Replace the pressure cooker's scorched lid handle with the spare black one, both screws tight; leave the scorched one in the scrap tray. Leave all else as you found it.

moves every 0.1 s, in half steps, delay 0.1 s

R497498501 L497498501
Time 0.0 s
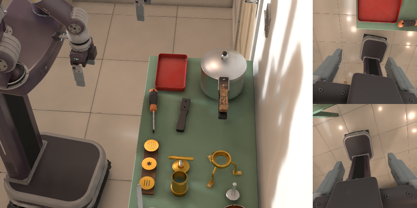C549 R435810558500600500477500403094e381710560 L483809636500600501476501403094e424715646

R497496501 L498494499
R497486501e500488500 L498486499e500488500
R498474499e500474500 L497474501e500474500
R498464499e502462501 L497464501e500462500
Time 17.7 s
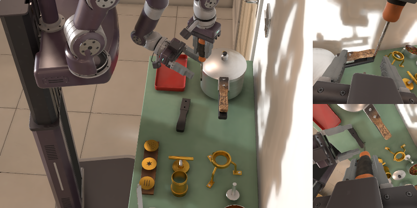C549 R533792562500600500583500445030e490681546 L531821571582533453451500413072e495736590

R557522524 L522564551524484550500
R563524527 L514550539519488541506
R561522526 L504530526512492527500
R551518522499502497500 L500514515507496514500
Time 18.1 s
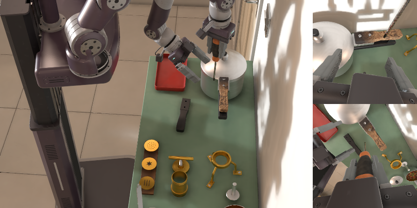C549 R546797567499600500583501445030e499689549 L536834580570563468459500409094e500729596

R537514516 L498504506504498506500
R519506510
hold
R498498499
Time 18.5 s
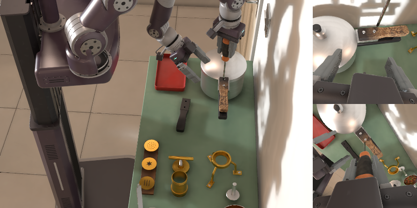C549 R553800570500600500583500444030e504696552 L536835582568567471460500408094e501727596

R498498499
hold
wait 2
R498498499
hold
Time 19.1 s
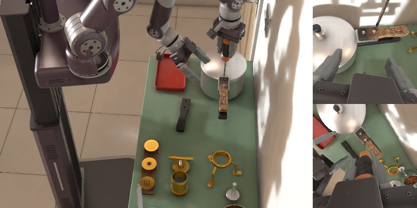C549 R553800570500600500583500444030e505696552 L536835581568567471460500408094e501727596

hold
R498496499
hold
R498498499500502500500
R497498501500516500500
R497498501500536500500
R499500502501562498500
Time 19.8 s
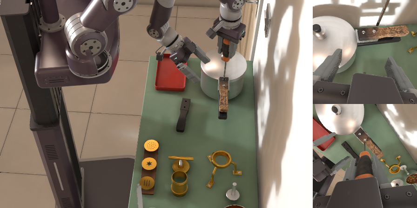C549 R553800570500600500578500438030e505696552 L536835581568567471460500408094e501727596

R500500500501586498500
R500500500500598500500
R499500502500606500500
R499502502500610500500
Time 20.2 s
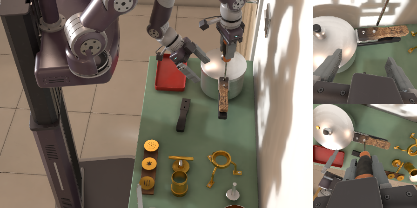C549 R554800570500600500526500403030e505696552 L536835581568567471460500408094e501727596

R499502502501610498500
R500500500501610498500
R500500500500610500500
R500500500500610500500
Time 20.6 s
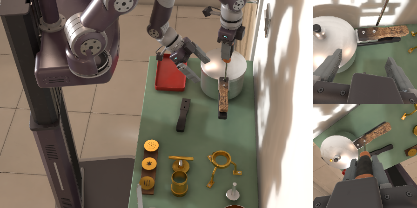C549 R554801570500600500448500414030e505697552 L536835581568567471460500408094e501727596

R499500502501610498500
R499500502501610498500
R499500502501610498500
R500502500500610500500
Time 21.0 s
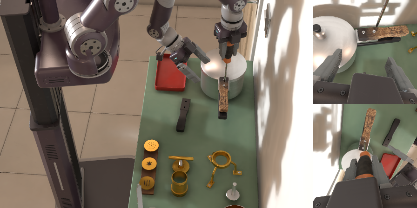C549 R555801570500600500402500479030e506698552 L536835581568567471460500408094e501727596

R499502502500608500500
R499500502500606500500
R499500502501600498500
R498504499498572499500
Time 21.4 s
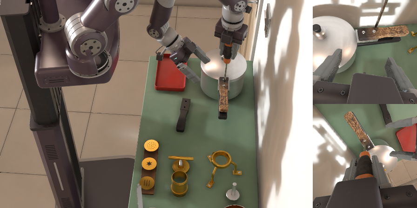C549 R555802570500600500416500554030e506699552 L536835581568567471460500408094e501727596

R498508499498546499500
R497506501500522500500
hold
hold
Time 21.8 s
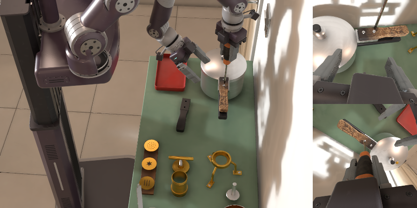C549 R555804571500600500435500576030e507700553 L536835581568567471460500408094e501727596

hold
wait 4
R496502498500506500500
R496508498500510500500
R496508498
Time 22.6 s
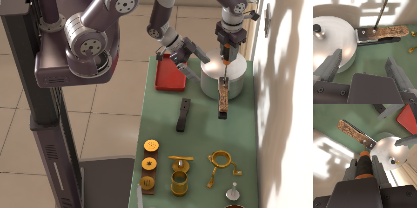C549 R555804570500600500437500578030e507700552 L536835581568567471460500408094e501727596

R498506499
R497506501
R497508501501492498500
R497504501501454498500
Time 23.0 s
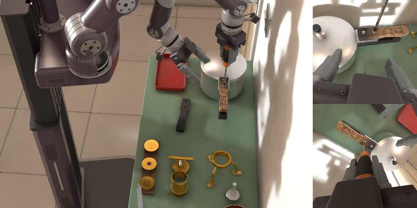C549 R555806570500600500438500578030e508701553 L536835581568567471460500408094e501727596

R495504502500414500500
R497504503500390500500
R497504503500384500500
R496504500500386500500
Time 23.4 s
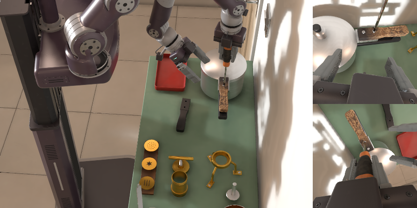C549 R555806571500600500404500528030e507701553 L536835581568567471460500408094e501727596

R496502500500386500500
R496502500500388500500
R496502500500386500500
R494502499500386500500
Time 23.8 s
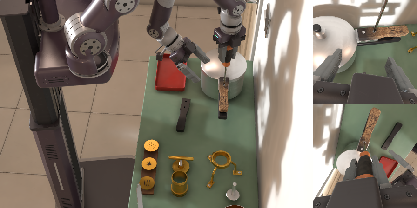C549 R554806571500600500415500448030e507701553 L536835581568567471460500408094e501727596

R494502499500386500500
R496502498500388500500
R496502498500388500500
R496502498500386500500
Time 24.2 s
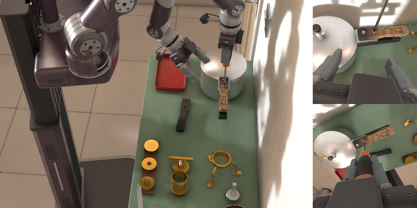C549 R554806570500600500481500402030e507701553 L536835581568567471460500408094e501727596

R496502498500386500500
R496502498500386500500
R496502498500386500500 L499498502
R498502499500386500500
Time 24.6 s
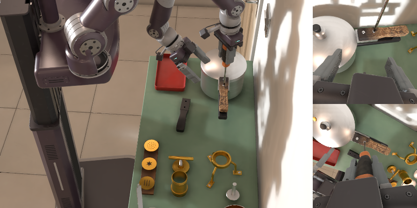C549 R553806570500600500560499420030e507701553 L536835581568567471460500408094e501727596

R498502499502388501500
R499504497502386501500
R498504499500386500500
R498504499500386500500
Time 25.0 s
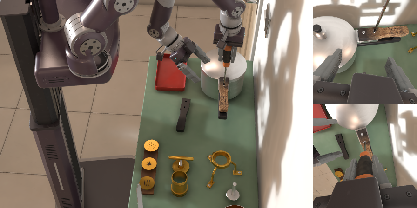C549 R554806569500600500599500490030e507701552 L536835582568567471460500408094e501727596

R498504499499386502500
R500504500499386502500
R498504499500396500500
R497504501500434500500
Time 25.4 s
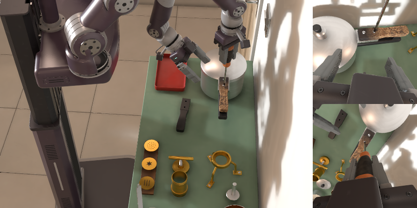C549 R555806569500600500575500566030e507701552 L536835582568567471460500408094e501727596

R496504500498474499500
hold
R496504498500500500500
hold
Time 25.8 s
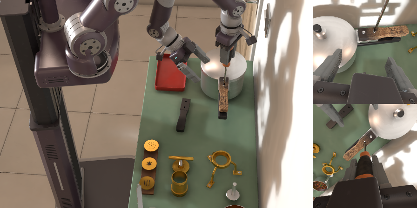C549 R555806570500600500560500580030e507701552 L536835582568567471460500408094e501727596

hold
R496494500
R496488500500508500500
R496486500500548500500
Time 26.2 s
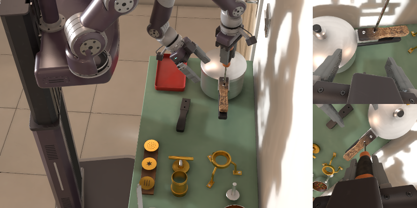C549 R555806569500600500561499580030e507701552 L536835582568567471460500408094e501727596

R496492500500592500500
R496496500500614500500
R496496500500618500500
R495498502500620500500
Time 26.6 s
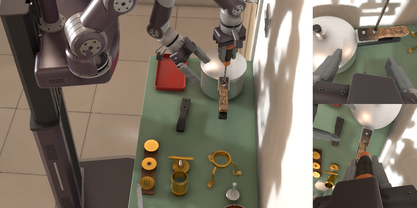C549 R554805569500600500597499525030e506700552 L536835582568567471460500408094e501727596

R495498502500618500500
R495498502500620500500
R497498503500616500500
R497498503500618500500
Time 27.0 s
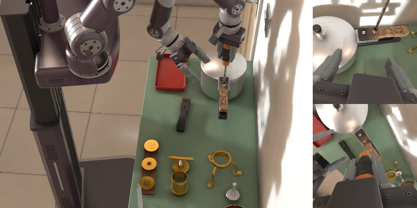C549 R554805570500600500582500442030e506700552 L536835582568567471460500408094e501727596

R497498503500620500500
R497498501500618500500
R499498502500618500500
R499496502501618498500
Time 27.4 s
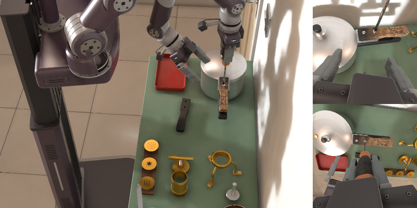C549 R554805570500600499509499400030e506700553 L536835582568567471460500408094e501727596

R499496502501620498500
R499498502501620498500
R499498502500616500500
R501498503500618500500
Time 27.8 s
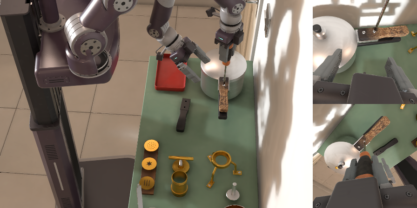C549 R554805571500600500430500429030e506700553 L536835582568567471460500408094e501727596

R502498501501620498500
R501498498501618498500
R499498497500618500500
R498496499500618500500
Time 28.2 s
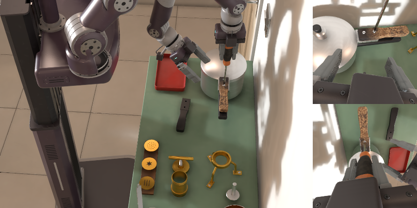C549 R555805571500600500400500508030e506700553 L536835582568567471460500408094e501727596

R498498499500610500500
R498506499498570499500
R498512499498518499500
R497508501501456498500
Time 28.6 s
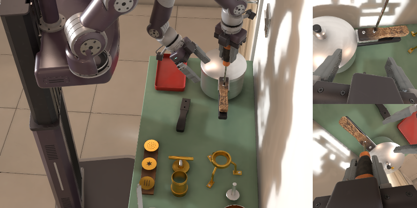C549 R555806570500600500424500565030e507701552 L536835582568567471460500408094e501727596

R495502502500408500500
R495502502500386500500
R495502502500382500500
R496502500502380501500
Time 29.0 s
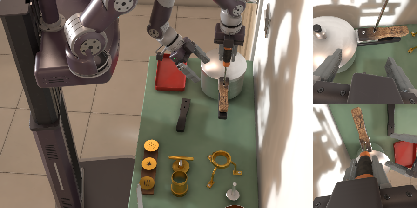C549 R554806571501600500400501506030e507702553 L536835582568567471460500408094e501727596

R496502500501380503500
R496502500499382502500
R493502501500382500500
R494502499500380500500
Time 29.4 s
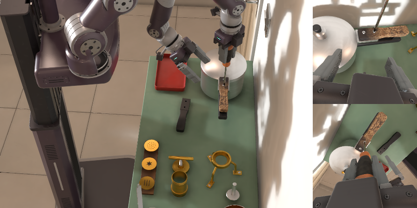C549 R554806571500600500431500427030e507701553 L536835582568567471460500408094e501727596

R494502498500382500500
R496502498501380503500
R496502498499380502500
R496502498499382502500
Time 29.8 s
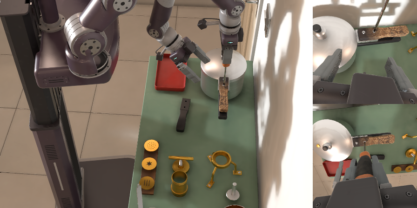C549 R554806570500600500512500401030e506701553 L536835581568567471460500408094e501727596

R496502498500382500500
R496502498500382500500
R496502498500382500500
R499502497499382502500
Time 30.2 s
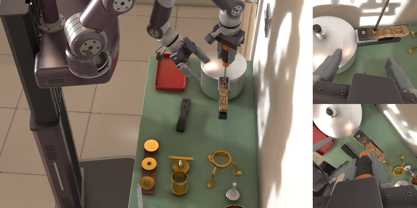C549 R554806570501600500583499444030e506701552 L536835581568567471460500408094e501727596

R499502497499380502500
R498502499499382502500
R498502499500380500500
R498502499500380500500
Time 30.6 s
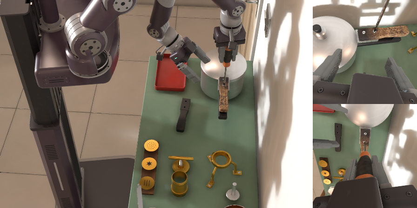C549 R554806569500600500596500527030e506701552 L536835582568567471460500408094e501727596

R498502499500388500500
R497502501499428502500
hold
R496502500500496500500
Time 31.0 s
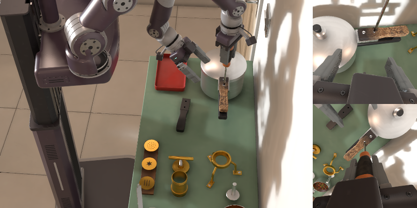C549 R555806569500600500561500580030e507701552 L536835582568567471460500408094e501727596

hold
hold
R497494501
R497486501499508502500
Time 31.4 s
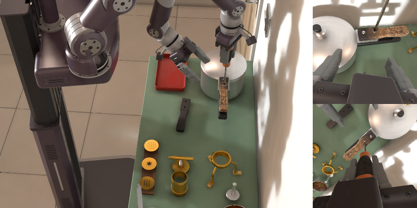C549 R554806569501600500560499580030e506701552 L536835582568567471460500408094e501727596

R496486500499550502500
R496492500500592500500
R494498499500614500500
R494498499500618500500
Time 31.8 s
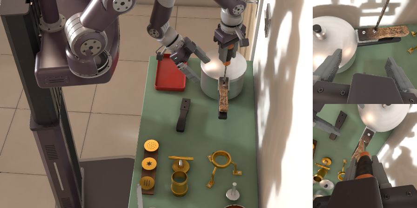C549 R554804569500600500589500546030e506700552 L536835582568567471460500408094e501727596

R496498500500618500500
R497498503500620500500
R497498503500618500500
R495498502500618500500
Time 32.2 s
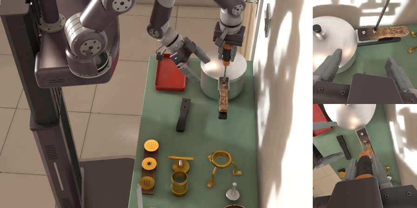C549 R554805570500600500592500462030e506700552 L536835582568567471460500408094e501727596

R497496503500620500500
R497496503500618500500
R498498504500618500500
R498498504500618500500
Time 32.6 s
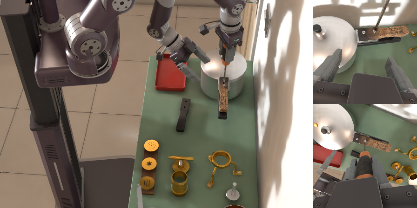C549 R553804570500600500530500405030e506700552 L536835582568567471460500408094e501727596

R499498502500618500500
R499498502500618500500
R499498502500618500500
R499498502499620497500
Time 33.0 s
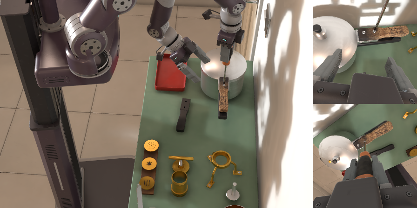C549 R554805571499600500447500415030e506700552 L536835582568567471460500408094e501727596

R500498500499618497500
R500498500500618500500
R500498500500618500500
R501498498501618498500
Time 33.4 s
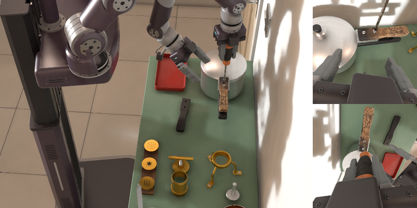C549 R554805571500600500401500486030e506701553 L536835582568567471460500408094e501727596

R499498497501620498500
R499498497500610500500
R498504499500568500500
R497512501500518500500
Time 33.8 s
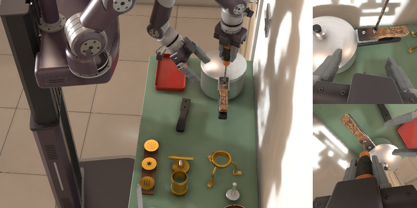C549 R555805570500600500422500562030e506701552 L536835582568567471460500408094e501727596

R495510502500456500500
R495502502500408500500
R495500502500384500500
R496500500500380500500
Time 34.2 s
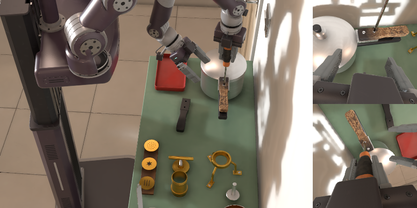C549 R555806571500600500404500527030e506702553 L536835582568567471460500408094e501727596

R496500500500380500500
R496502500500382500500
R496502500500382500500
R496502500500380500500
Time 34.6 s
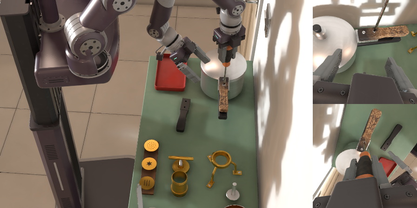C549 R554806571500600500417500444030e506702553 L536835582568567471460500408094e501727596

R496502500500380500500
R496502498499382502500
R496502498499382502500
R496502498500380500500
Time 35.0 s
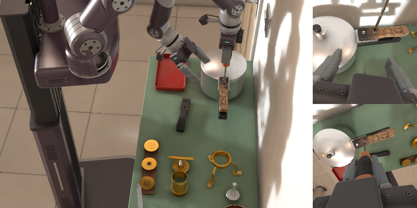C549 R554806570500600500489500401030e506701553 L536835582568567471460500408094e501727596

R496502498500382500500
R496502498500382500500
R498502499499380502500
R498502499499382502500
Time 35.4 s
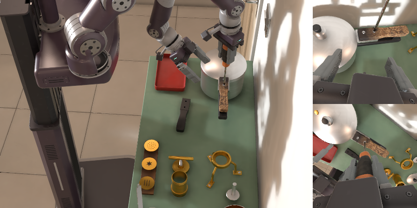C549 R554806570501600500569499428030e506701552 L536835581568567471460500408094e501727596

R498502499499382502500
R498502499500382500500
R498502499500380500500
R498502499500380500500
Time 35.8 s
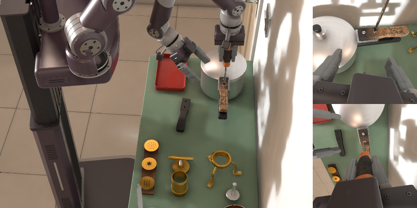C549 R554806570500600500600500506030e506701552 L536835582568567471460500408094e501727596

R498502499499382502500
R500502500499390502500
R498502499500428500500
R496502498500472500500
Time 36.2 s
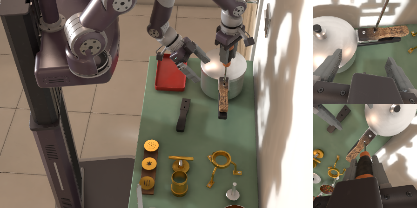C549 R555806570500600500565500576030e506702552 L536835582568567471460500408094e501727596

hold
hold
R497494501
R496486500500508500500
